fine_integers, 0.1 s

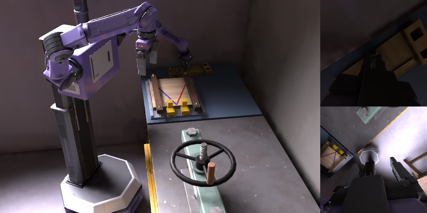R 471 -186 549, 0 0 -100, 0 -100 0, 94. L 297 801 28, 7 31 -95, 98 -21 0, 18. Base. Camera 1007 -1281 1197, -33 75 -57, 92 40 -1
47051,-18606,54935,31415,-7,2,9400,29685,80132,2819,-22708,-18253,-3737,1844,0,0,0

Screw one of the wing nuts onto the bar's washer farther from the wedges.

47047,-18616,54936,31420,-14,4,9400,29686,80145,2895,-22707,-18256,-3743,38,-1,0,2
